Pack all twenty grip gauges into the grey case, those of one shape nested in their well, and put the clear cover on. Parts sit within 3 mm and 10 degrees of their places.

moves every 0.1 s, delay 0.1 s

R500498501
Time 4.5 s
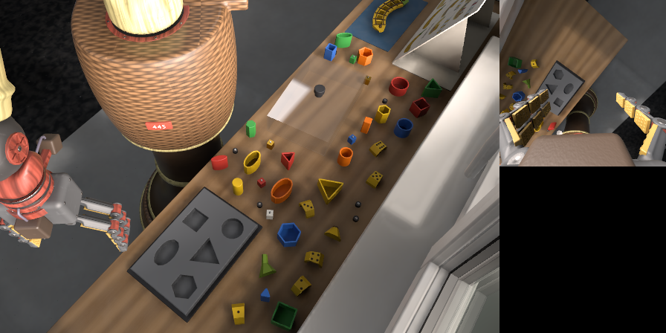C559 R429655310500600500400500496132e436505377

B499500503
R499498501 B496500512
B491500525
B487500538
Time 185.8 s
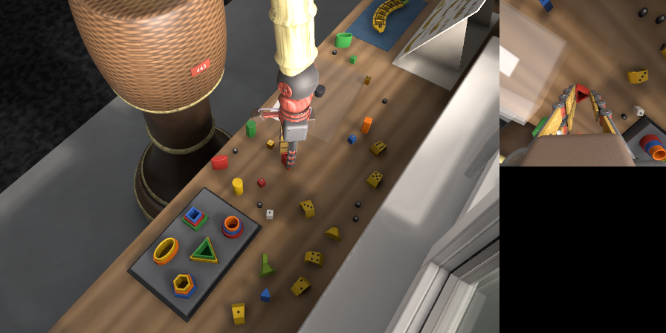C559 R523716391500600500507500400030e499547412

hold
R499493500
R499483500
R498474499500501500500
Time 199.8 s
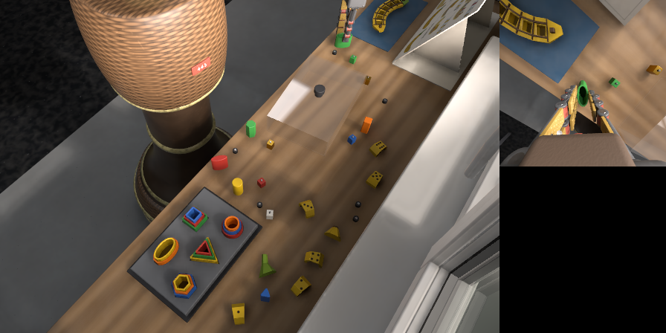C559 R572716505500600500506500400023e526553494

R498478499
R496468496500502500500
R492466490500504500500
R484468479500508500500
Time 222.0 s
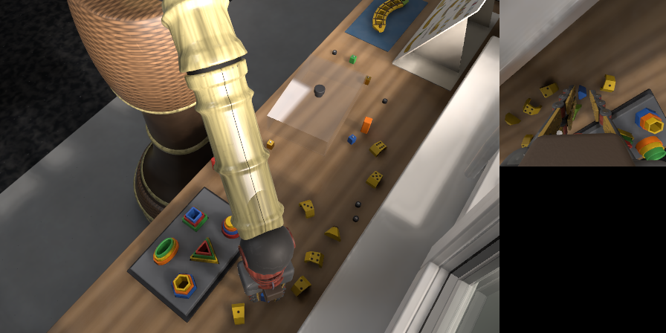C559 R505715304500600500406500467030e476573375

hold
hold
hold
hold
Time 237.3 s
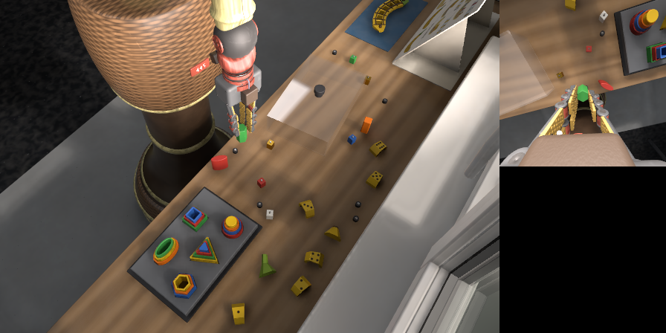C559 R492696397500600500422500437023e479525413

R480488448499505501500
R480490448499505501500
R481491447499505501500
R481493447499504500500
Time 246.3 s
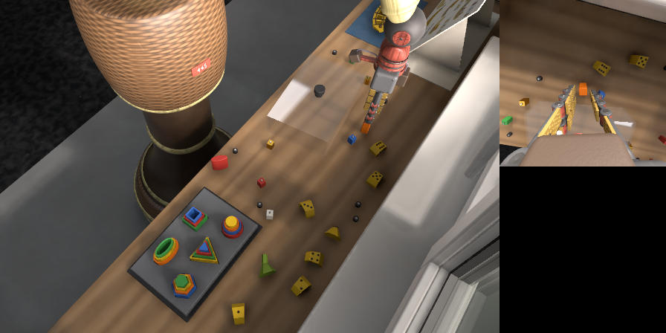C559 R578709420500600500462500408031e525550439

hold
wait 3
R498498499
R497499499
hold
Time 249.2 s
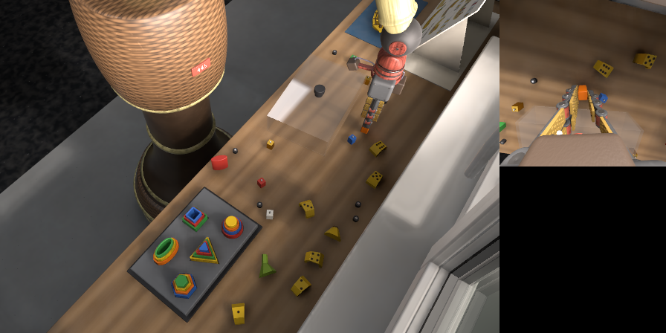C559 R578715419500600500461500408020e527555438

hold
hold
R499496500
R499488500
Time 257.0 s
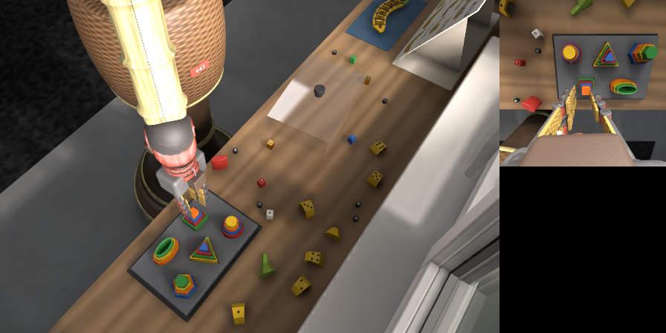C559 R465704353500600500446500416030e456537389

R510491532500482500500
R510494531500481500500
R509495530500481500500
R509497531501481500500
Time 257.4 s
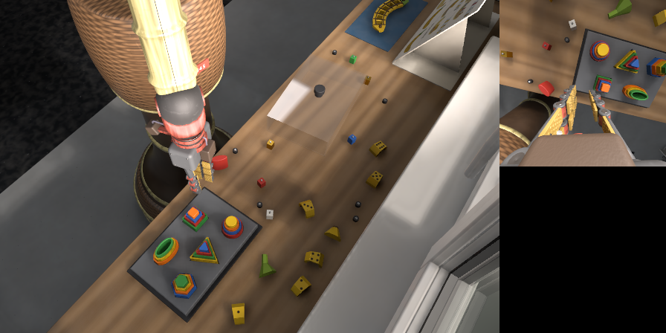C559 R470700365500600500469500405027e460531395

R509498532501482500500
R510499531500482499500
R510502531500481499500
R509504531500481500500
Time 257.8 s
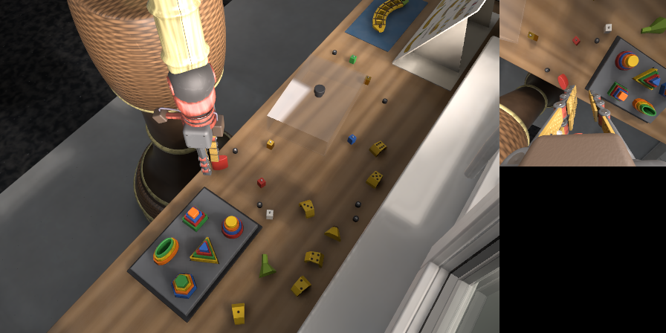C559 R473700377500600500495500400027e464529400

R508507527500483500500
R506511523501486500500
R504514515501491500500
R502514507
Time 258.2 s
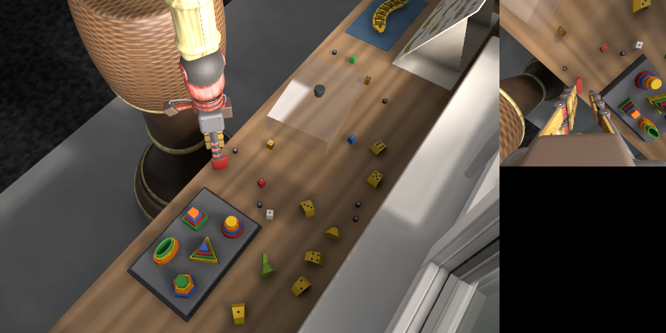C559 R477703388500600500520500402027e470531402

R500511502
R499507501
R499503500
hold
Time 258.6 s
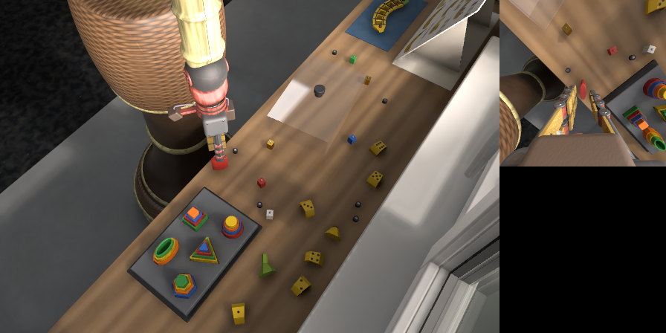C559 R478709390500600500523501403027e472536400

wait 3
R499499501
hold
R498499500
hold
hold
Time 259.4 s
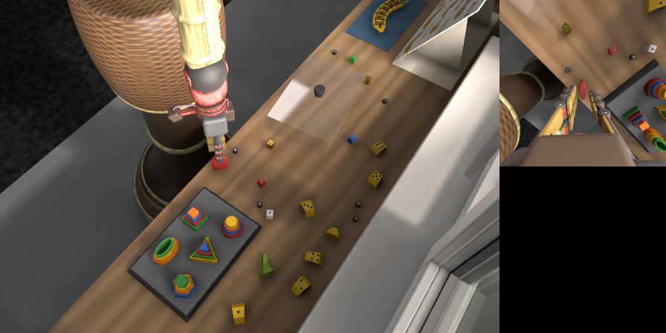C559 R477709390500600500523500403027e472536400

hold
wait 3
R500503501
R500508501
R500511502
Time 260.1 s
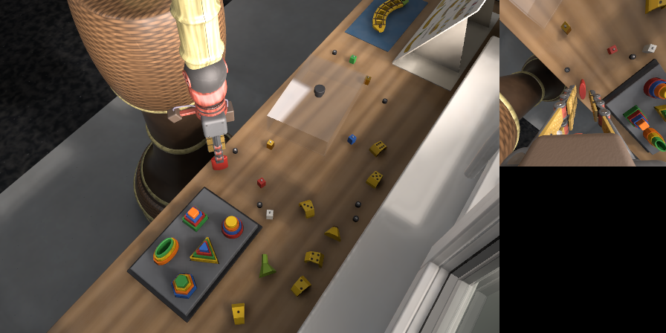C559 R477710390500600500523500403027e472537399

R500511501
R500508501
R499504501
hold
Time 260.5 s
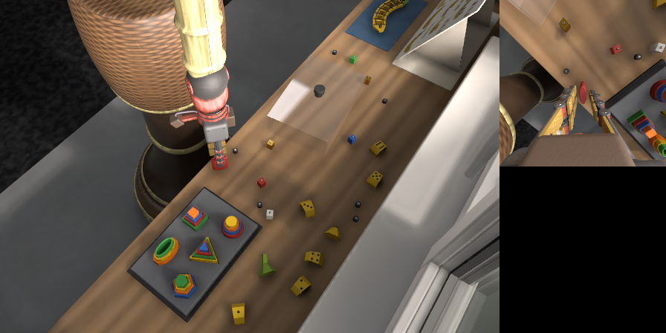C559 R477715390500600501523501403027e473542397

R499499500
R500499500500500500473
hold
hold
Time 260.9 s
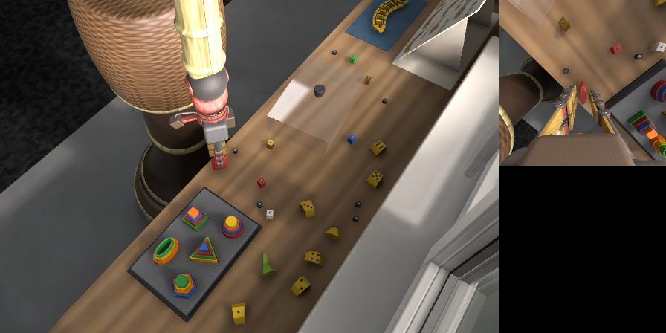C559 R477715390500600500523500403027e473542397

hold
hold
hold
hold
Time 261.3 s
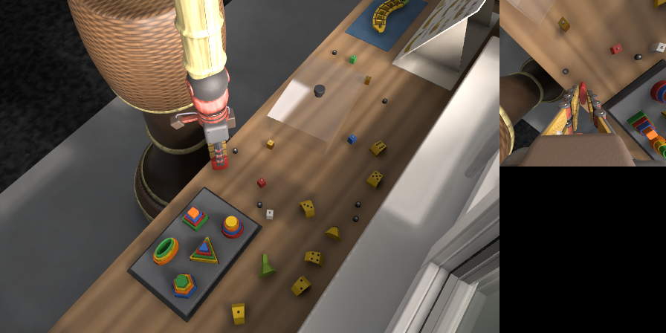C559 R478715390500600500523501403015e473542397

hold
R499497501
R499489501
R499480501
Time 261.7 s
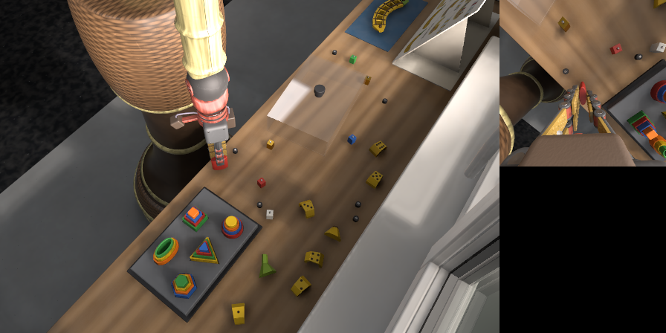C559 R478715390500600501523501403014e473542397

R499473498499499500500
R496470495500498500500
R491471484500494500500
R486475472500491500500
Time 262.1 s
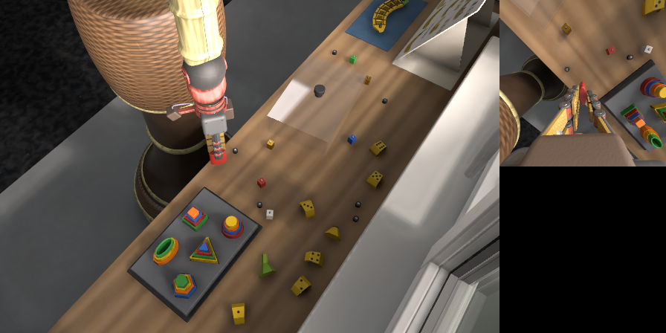C559 R477706389500600500524500403014e470533402

R481480461501488500500
R478482455501486500500
R477484452500484500500
R476486452499484500500
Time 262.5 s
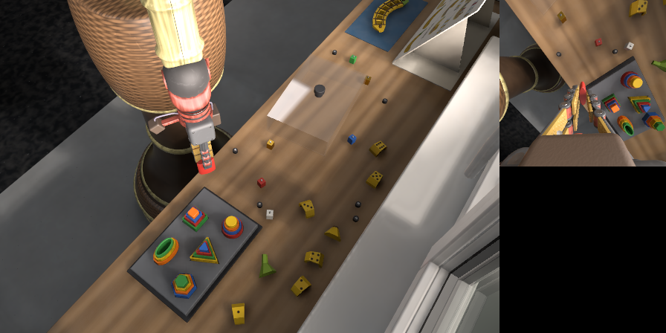C559 R470697374501600501539500408014e460527400

R476488453499484501500
R476489452499484501500
R477492452499484501500
R477495452499484500500
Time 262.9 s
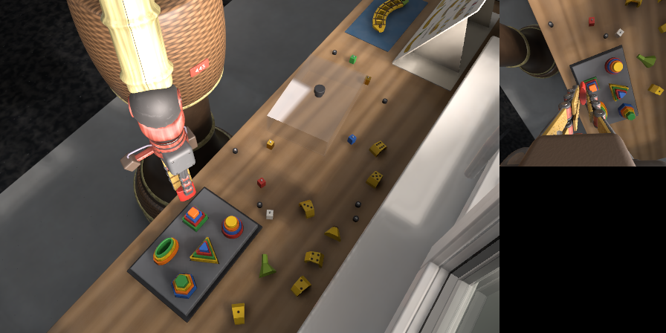C559 R460692354500600501560500420014e451527395

R478499455499484500500
R479502459499486501500
R484506469499490501500
R490510480499493500500
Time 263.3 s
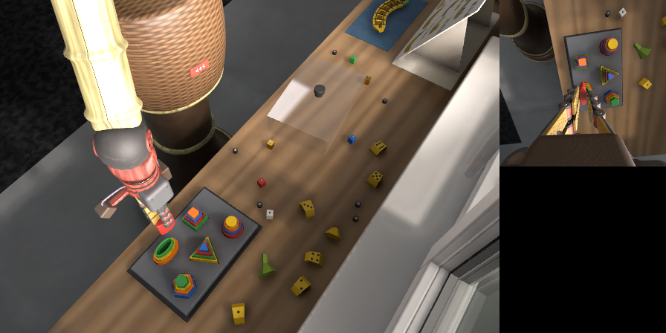C559 R451692335500600501576500435014e445532388

R496512491499496500500
R499511498
R500508502
R500505502
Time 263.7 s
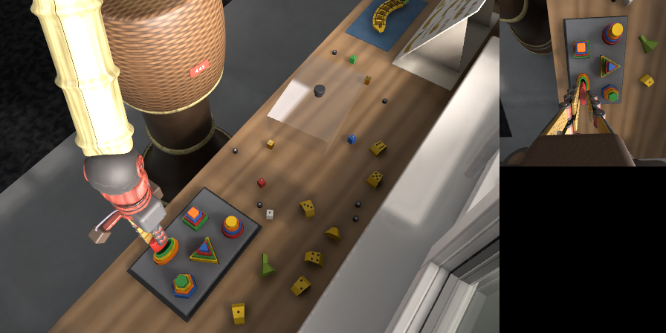C559 R449697329500600501580500440014e443538383

hold
hold
hold
hold
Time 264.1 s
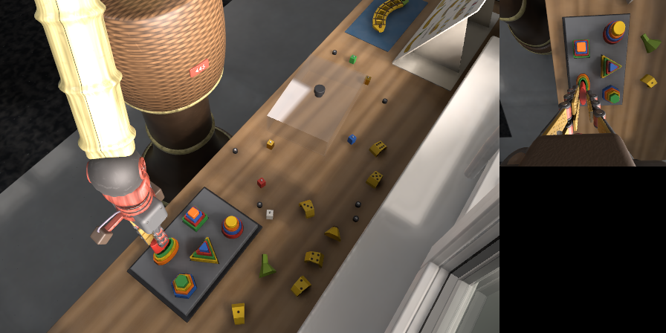C559 R449699329500600500580500440014e443540383

hold
hold
R501498502
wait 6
R501498502500501501500
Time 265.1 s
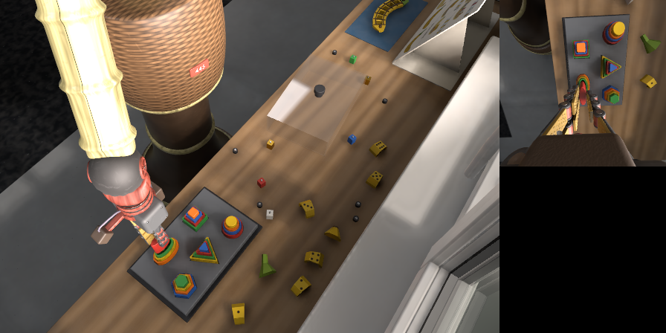C559 R449699329500600500580500440014e443539383

R502500502
R502503502499501501500
R500506502
R499510501
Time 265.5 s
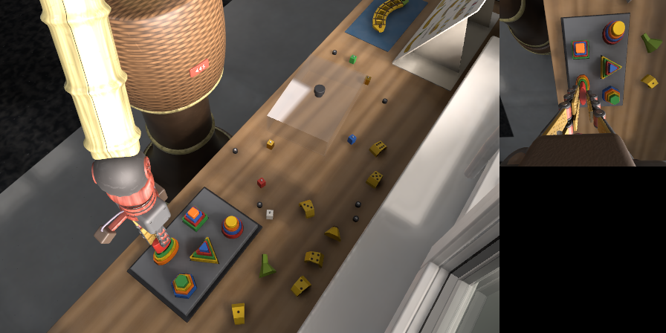C559 R449700329499600500579501439014e444540382

R499513501
R500516501
R500517501
R500513501
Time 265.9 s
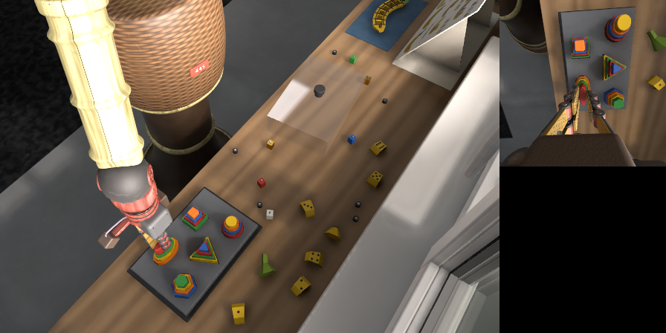C559 R449707329499600500579501439014e444545380

R500506502
R500500502
hold
R500498501
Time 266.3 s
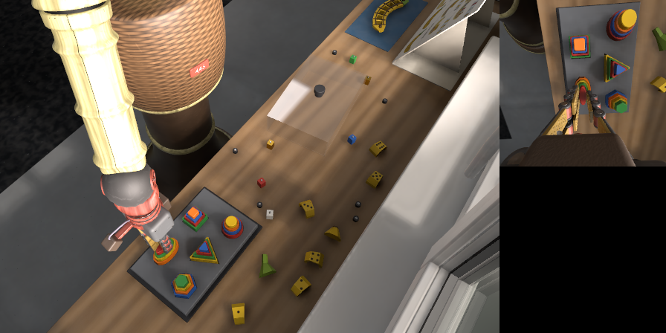C559 R449710329499600500579501439014e445548379

hold
hold
hold
R500498502500500500512
hold
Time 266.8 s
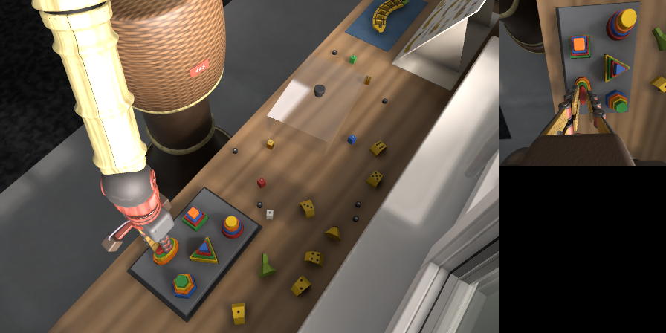C559 R449710329499600500579501439014e445548379

R500498501
hold
hold
hold
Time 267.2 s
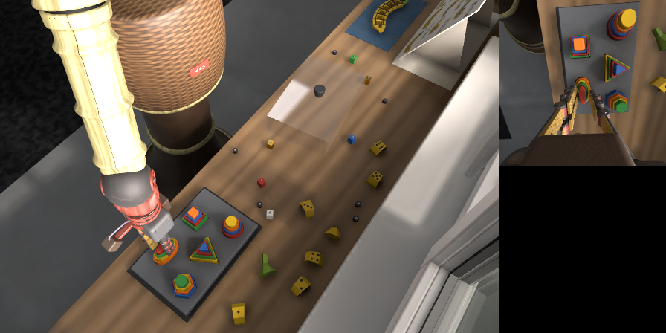C559 R449710329499600500579501439027e445548378

R500497502
R502489504500501500500
R506481508500503499500
R515476517500507499500
R524477529500512499519
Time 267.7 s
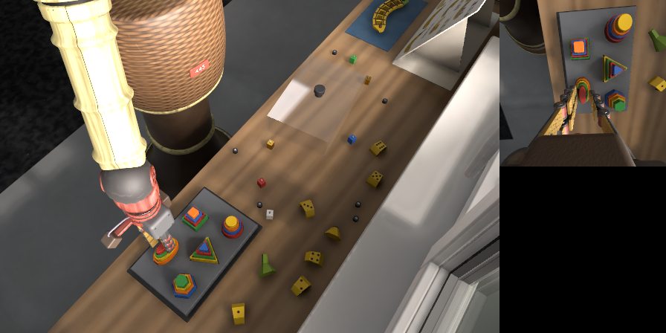C559 R450706330499600500578500437027e445545380

R532479537500516500500
R536481541501518500500
R538484544501518500500
R538486543500518500500
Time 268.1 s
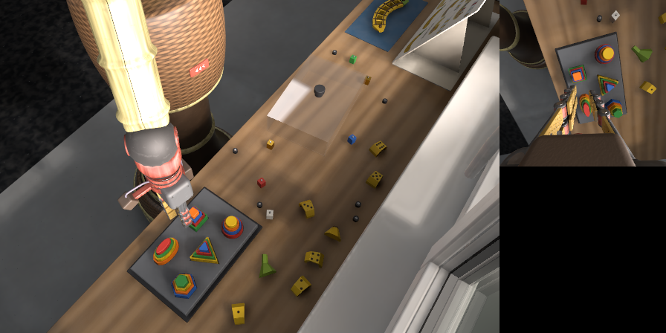C559 R462698344500600500563500423027e453535389

R537487544500519500500
R537488544501519499500
R538489544501519499500
R538490544501519499500
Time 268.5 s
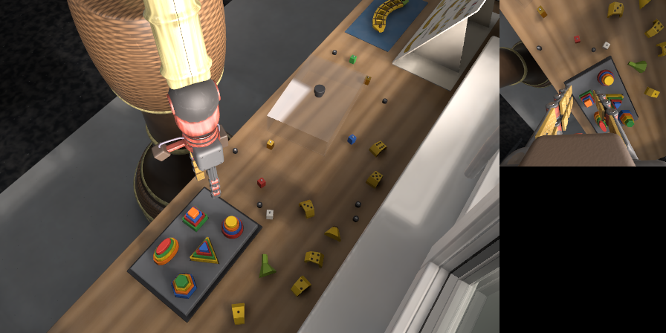C559 R478693361499600499541499409046e463527399

R539491544501519499500
R539492544501519499500
R539493545501519500500
R538493544501519500500
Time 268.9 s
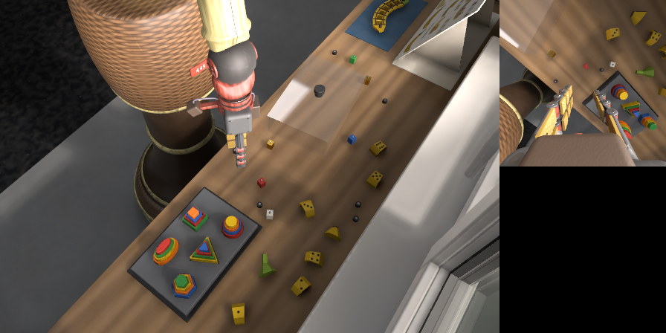C559 R494690379500600499515499401046e474522410

R538494544500519499500
R538495544501519499500
R538496544501519499500
R539496543501519499500
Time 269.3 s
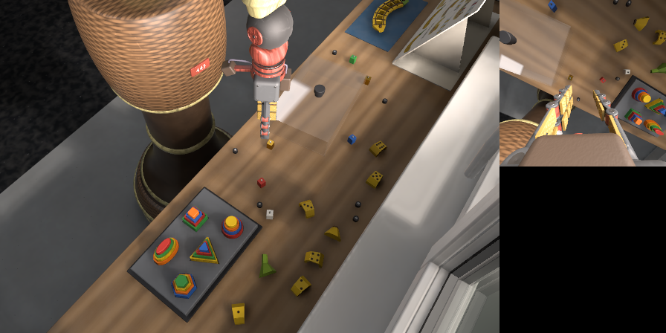C559 R509688398499600499487499401046e485520423

R538498543501519499500
R539499543501520499500
R538501544501520499500
R538502544501519499500
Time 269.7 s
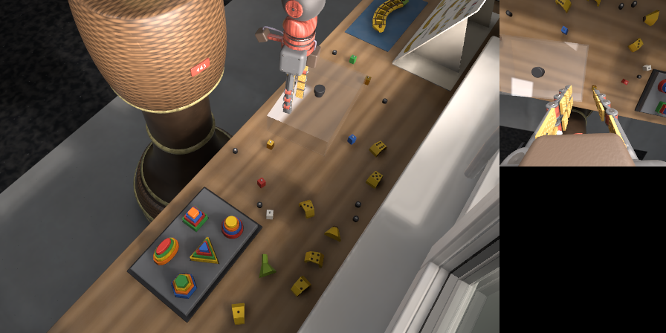C559 R525687416499600499461499408046e495520435

R536505542501518499500
R534507537501516499500
R525511529501513499500
R517513519501509499500
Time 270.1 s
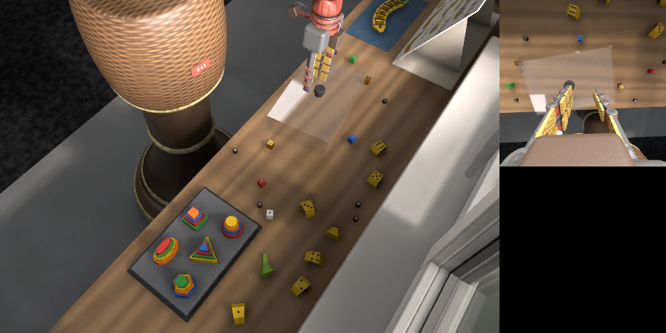C559 R540690433499600499438499421046e505523446

R508515509
R502513503
R500509500
R499505500
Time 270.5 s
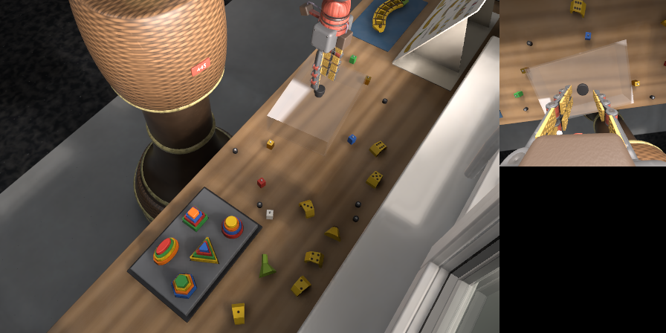C559 R545696438499600500432499427046e510528449

R499502500500500499500
hold
hold
R498498500
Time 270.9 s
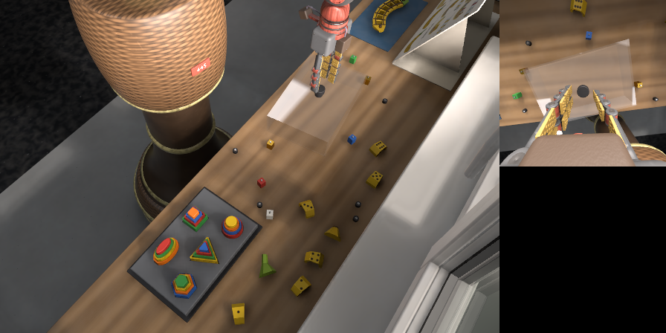C559 R545698438500600500432500426046e511530448

hold
hold
hold
R497498499
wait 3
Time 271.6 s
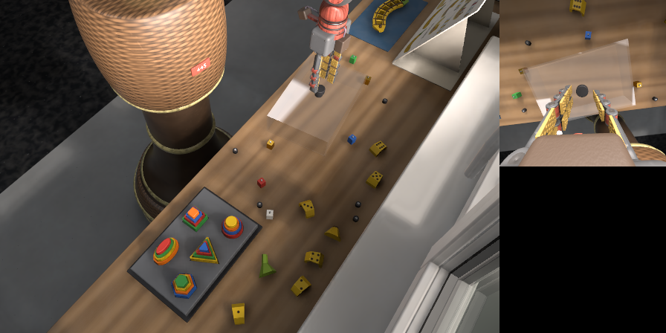C559 R545698438500600500432500426046e511530448

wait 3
R499505501
R500512501
R499516501
R500515500
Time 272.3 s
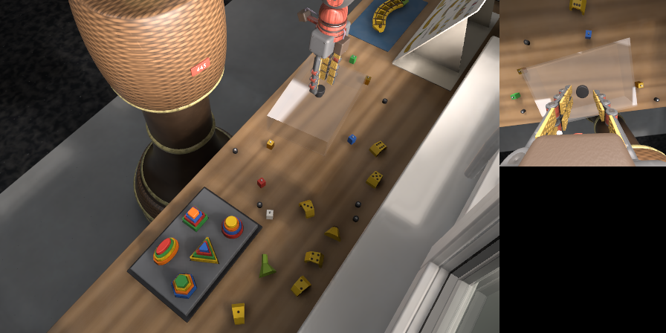C559 R545700438500600500432500426046e513532448

R499511500
R498506500
R498501500
hold
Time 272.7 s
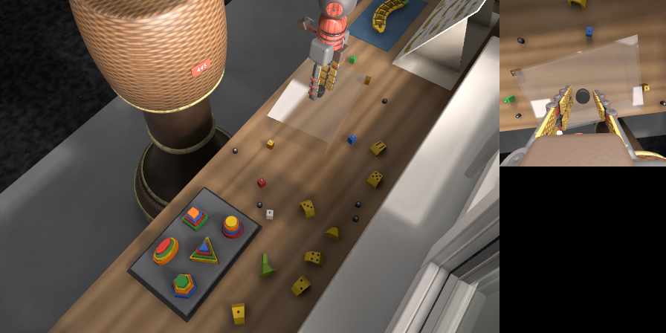C559 R545706438500600500432500426046e515536447

hold
R499499500500500500460
R499499500500500500460
R499498500500500500460
